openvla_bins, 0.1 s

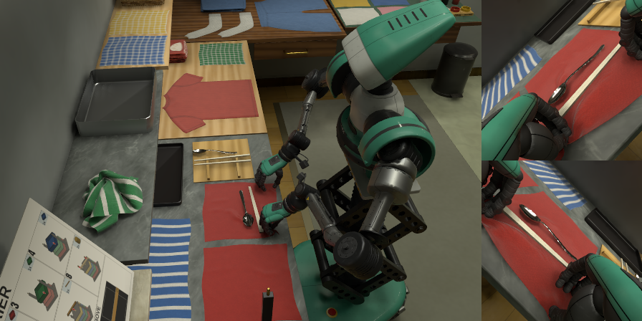R 110 99 1689, -3 75 66, -96 16 -23, 28, tips 15 26 124, 21 68 125, 4 68 125, -13 68 122, -27 70 109. L 110 229 1545, 1 74 67, 99 8 -11, 0, tips 13 -45 122, 22 -52 125, 4 -55 125, -12 -49 122, -28 -52 110. Base. Camera 1210, 0 -75 -66

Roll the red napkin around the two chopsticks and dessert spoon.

128 128 128 128 128 128 73 129 129 128 128 129 128 128 128 128 128 126 128 128 127 128 128 128 128 128 128 128 0 128 128 128 128 128 128 128 128 128 128 128 128 128 128 128 128 128 128
